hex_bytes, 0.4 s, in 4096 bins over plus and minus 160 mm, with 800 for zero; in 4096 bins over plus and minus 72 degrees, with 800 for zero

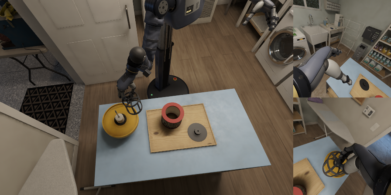R -129 659 384, 11 98 -16, -84 0 -54, 14, tips 15 35 123, 24 65 125, 6 62 124, -10 43 56, -22 42 51. L 509 482 658, -29 65 -70, -90 5 43, 96, tips 15 12 123, 21 -106 124, 4 -106 125, -13 -107 122, -28 -104 102. Base. Camera 1863, -6 87 49, 100 6 0

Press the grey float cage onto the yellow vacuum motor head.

637BD57AD7AE80B9A7FEE800800800800800800800800800800800800800800800800800800800800800000800800800800800800800800800800800800800800800800800800
